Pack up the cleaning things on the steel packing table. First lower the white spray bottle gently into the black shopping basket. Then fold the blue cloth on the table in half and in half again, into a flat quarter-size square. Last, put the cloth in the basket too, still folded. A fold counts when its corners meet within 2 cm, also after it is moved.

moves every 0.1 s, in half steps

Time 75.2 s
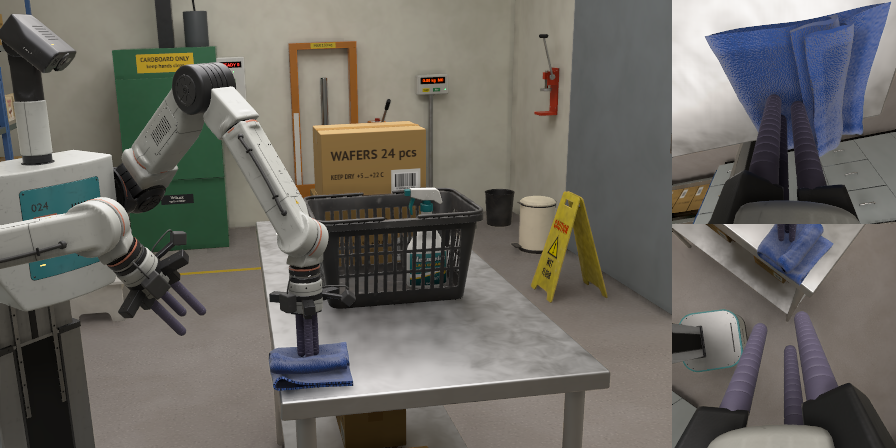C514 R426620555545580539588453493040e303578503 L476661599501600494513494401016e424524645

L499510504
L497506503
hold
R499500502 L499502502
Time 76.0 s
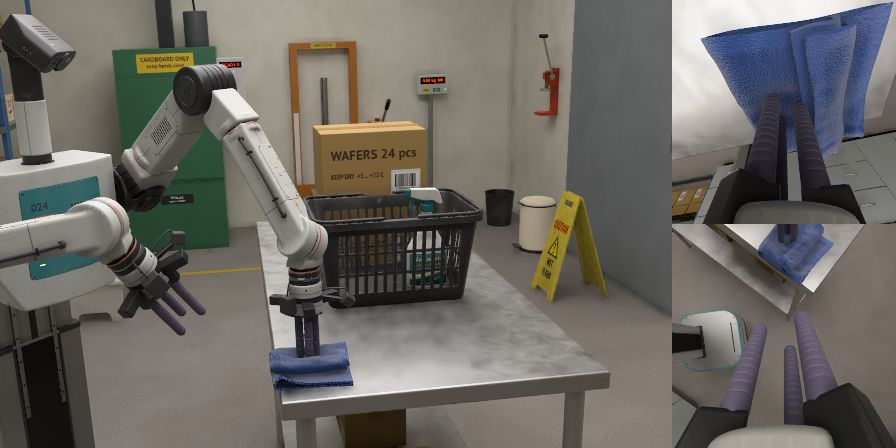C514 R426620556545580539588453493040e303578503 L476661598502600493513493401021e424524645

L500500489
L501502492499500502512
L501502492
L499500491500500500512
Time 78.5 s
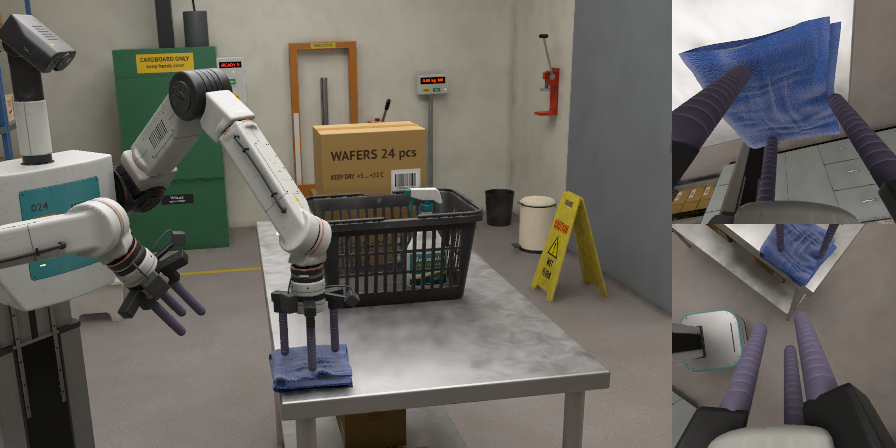C514 R426620555545580539588453493040e303578503 L478655587501600495505495400102e422526641

L500478511508530501500
L501484509508526501500
L500488506504518500500
L499492504503510499500
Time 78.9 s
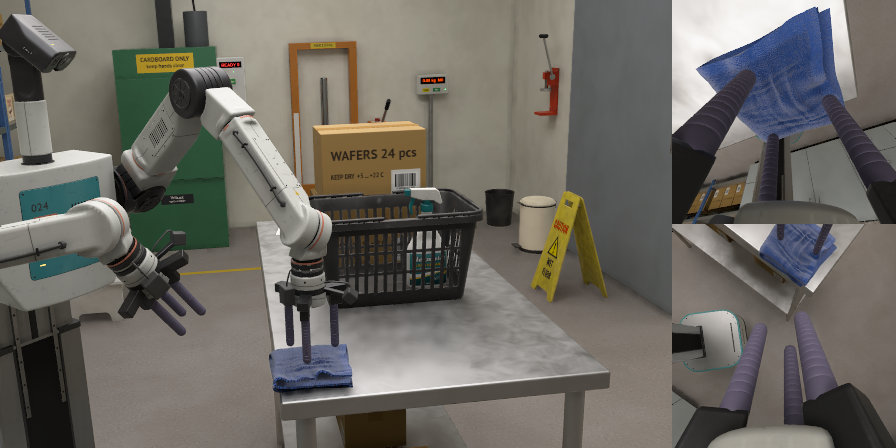C514 R426620555545580539588453493040e303578503 L478652588500600500488500401089e422525642

hold
hold
hold
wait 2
L502510501
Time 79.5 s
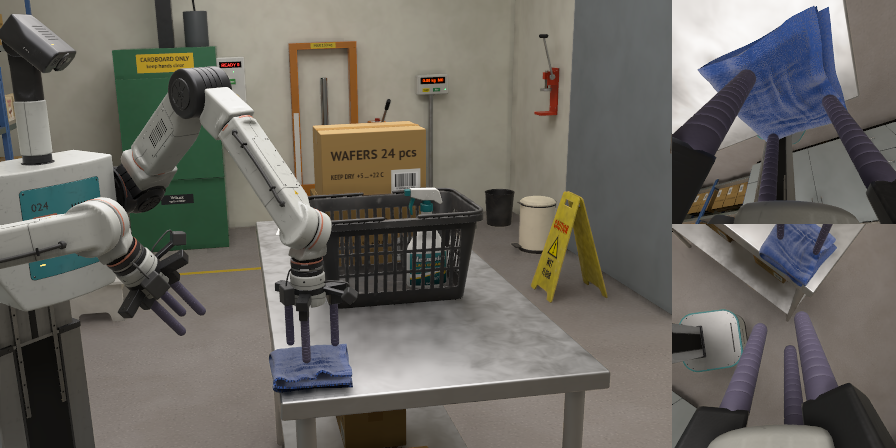C514 R426620556545580539588453493040e303578503 L478652588500600500487500401089e422525641

L505520498
L506528496
L506532496
L504528500
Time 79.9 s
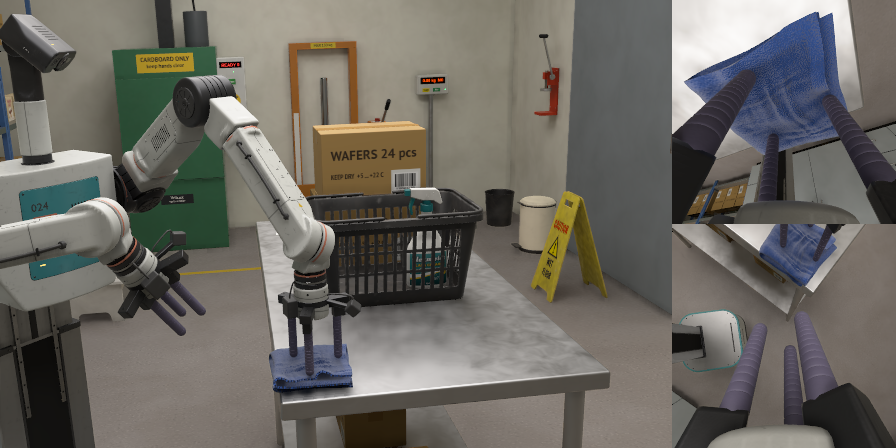C514 R426620555545580539588453493040e303578503 L479658587500600501487501401089e424530639

L499522502
L499514504
L499512504
hold
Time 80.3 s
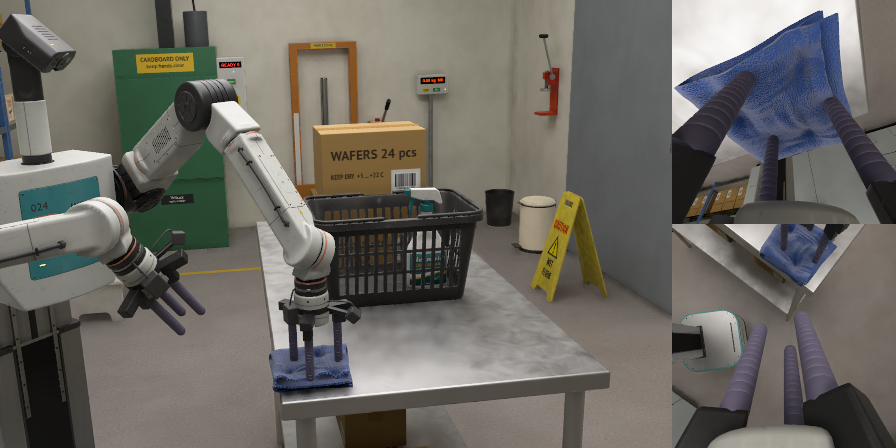C514 R426620556545580539588453493040e303578503 L479662587501600500487500401089e426532638

hold
L499504504499500502490
L499504504499500502490
L499504504500500500490e510510502
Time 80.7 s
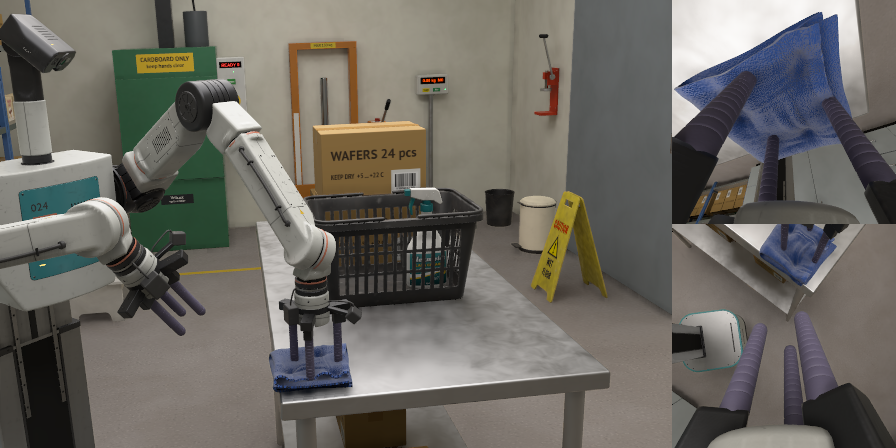C514 R426620556545580539588453493040e303578503 L479662587500600500487500401081e426532638

L499504504500500500490
L499504504500500500490
L499504504500500500490
L497504503500500500493
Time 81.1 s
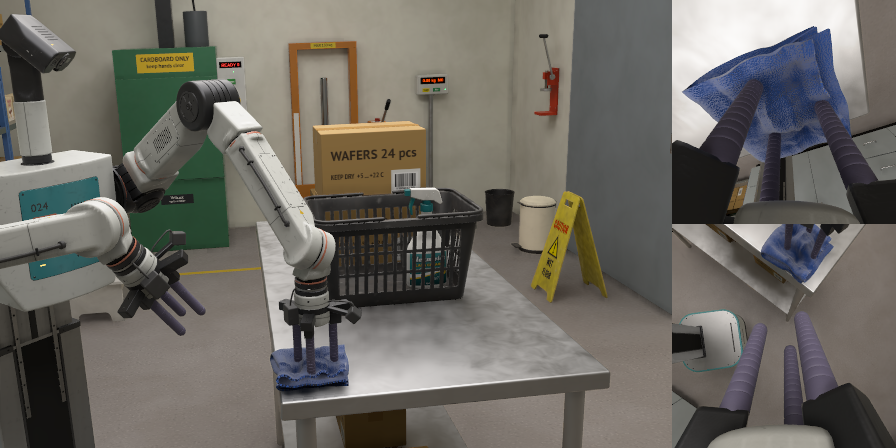C514 R426620556545580539588453493040e303578503 L479662587501600500487500401065e426532639

hold
hold
L499504504499500502490
L499504504499500502490
